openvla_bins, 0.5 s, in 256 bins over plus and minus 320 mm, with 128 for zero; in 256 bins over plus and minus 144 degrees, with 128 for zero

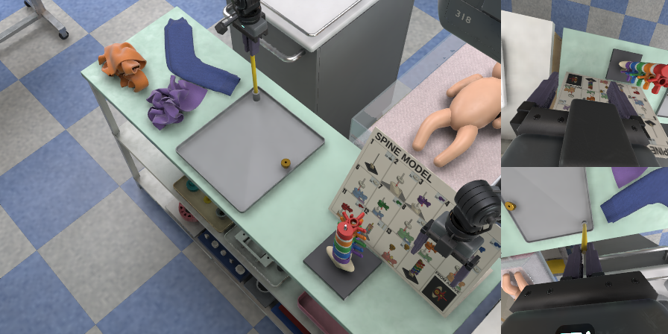R 4 -340 1688, 6 52 85, -67 -61 42, 12. L 400 207 1262, -15 67 73, -68 -60 42, 94. Base. Camera 1504, -7 -52 -85

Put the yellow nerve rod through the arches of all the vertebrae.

128 125 124 128 128 128 15 128 128 128 128 128 128 255 128 128 128
